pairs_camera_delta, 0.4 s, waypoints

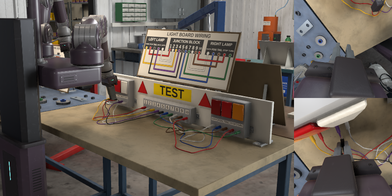R -188 -5 2105, 20 92 33, 55 18 -81, 11. L -426 -186 2108, 14 97 20, -3 20 -98, 21. Base. Camera 530, 0 -98 -21

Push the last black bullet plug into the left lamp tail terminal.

R: position x=-8 y=+16 z=+43 rotation rx=+6.3 ry=-7.2 rz=-9.4 grip=-11 | L: position x=+1 y=+0 z=+0 | base forward=+0 left=+0 turn_left=+0.0
